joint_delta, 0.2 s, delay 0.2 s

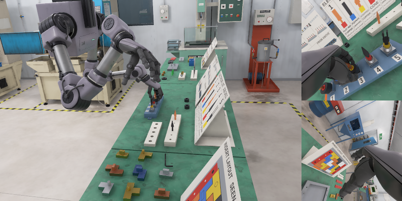R joints 25 32 122 -7 -104 -1, 482 -506 443, 3 -58 -82, 96 -23 19, 96, tips 15 -12 123, 26 105 124, 5 106 125, -16 106 122, -40 102 103. L joints -19 1 117 2 -61 -1, 370 270 64, -1 -1 -100, -100 2 1, 30, tips 15 -26 124, 23 -73 125, 5 -69 125, -11 -40 65, -27 -38 59. Torso joints 613. Base. Camera 670 -1210 666, -20 90 -38, 98 19 -6

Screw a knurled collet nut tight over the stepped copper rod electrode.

R501500500500500499500 L504553508616483379497t500501500i500507500m500501500r500500501l500500501 B500500500
